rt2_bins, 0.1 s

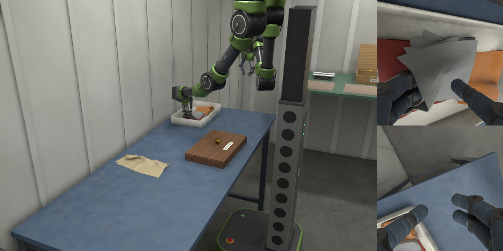R 278 -510 1128, -1 0 -100, -95 30 1, 30, tips 0 -24 146, 12 23 147, -12 23 147. L 563 -200 923, 0 -48 -88, 1 -88 48, 26, tips 0 22 146, 12 -21 147, -12 -21 147. Base. Camera -344 1757 1690, 39 -84 -38, -91 -42 -1

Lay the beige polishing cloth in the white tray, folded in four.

0 128 128 128 128 128 128 194 128 128 128 128 128 128 128 128 128 128 132 129 130 129 128 202 128 128 128 128 128 128 128 128 128 128 128 128
